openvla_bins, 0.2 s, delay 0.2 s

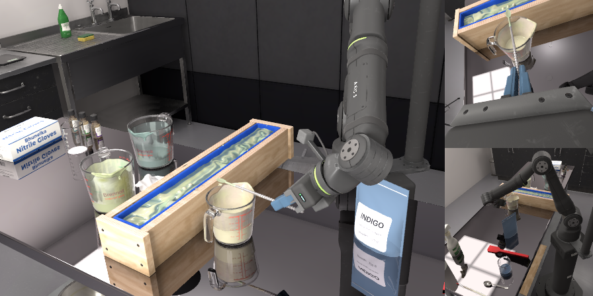R 118 112 982, -57 41 71, 60 -38 70, 6. Camera 656, -7 -90 -43

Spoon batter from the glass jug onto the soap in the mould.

128 128 128 128 128 128 0
